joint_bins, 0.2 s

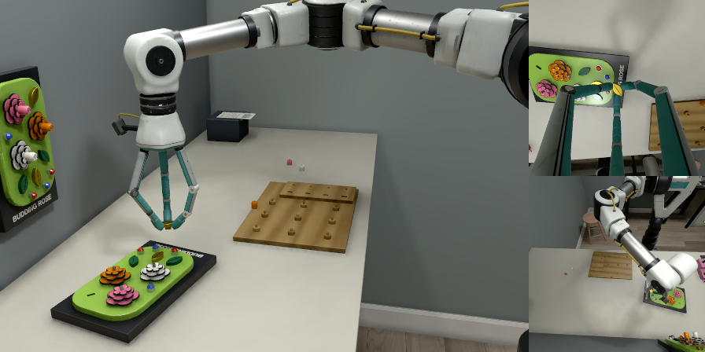R joints 103 31 -104 74 -81 82 -13, 638 -114 859, 0 0 -100, -56 -83 0, 16, tips 0 -15 199, 12 7 199, -12 7 199. Torso joints 275. Base. Camera 243 655 1260, 25 -90 -35, -96 -27 -1

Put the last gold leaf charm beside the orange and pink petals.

125 105 131 109 129 130 115 1 128 128 128 128 128 128 128 128 128 128 128 128 128
